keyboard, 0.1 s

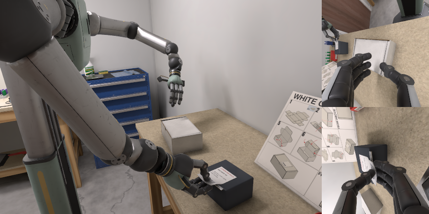R 94 422 536, 69 64 35, -57 77 -29, 0, tips 0 -9 145, 23 4 146, 0 7 147, -23 7 146. L 41 347 1066, -11 75 -66, -27 61 74, 19, tips 0 19 145, 23 -18 147, 0 -18 147, -23 -18 147. Base. Camera 1367, -2 33 95, 100 7 0

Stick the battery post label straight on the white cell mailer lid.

R> r1 thumb 0 1 -1 index 0 -1 -1 middle 0 -2 0
